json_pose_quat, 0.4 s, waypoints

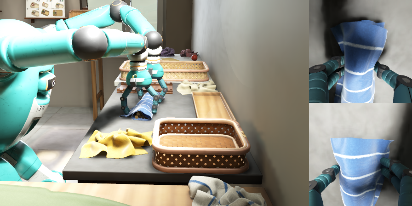R 507 -61 19, 4 -1 -100, -99 13 -4, 83, tips 0 -51 145, 12 48 147, -12 50 147. L 540 89 18, -2 0 -100, 99 -13 -2, 41, tips 0 31 145, 12 -27 146, -12 -27 146. Base. Camera 609 -1269 391, -4 96 -27, 100 4 0
{"right": {"position": [0.507, -0.061, 0.019], "rotation": [0.010, -0.661, 0.750, -0.015], "gripper": 0.083, "thumb": [0.000, -0.051, 0.145], "index": [0.012, 0.048, 0.147], "middle": [-0.012, 0.050, 0.147]}, "left": {"position": [0.540, 0.089, 0.018], "rotation": [0.004, -0.753, -0.658, 0.008], "gripper": 0.041, "thumb": [0.000, 0.031, 0.145], "index": [0.012, -0.027, 0.146], "middle": [-0.012, -0.027, 0.146]}, "base": [0.000, 0.000, 0.000]}

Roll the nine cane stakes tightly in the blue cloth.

{"right": {"position": [0.503, -0.062, 0.017], "rotation": [0.008, -0.661, 0.750, -0.015], "gripper": 0.086, "index": [0.012, 0.052, 0.147], "middle": [-0.012, 0.053, 0.147]}, "left": {"position": [0.539, 0.091, 0.014], "rotation": [0.005, -0.753, -0.658, 0.008], "gripper": 0.026, "thumb": [0.000, 0.013, 0.141], "index": [0.012, -0.014, 0.143], "middle": [-0.012, -0.015, 0.144]}, "base": [-0.001, 0.001, 0.000]}
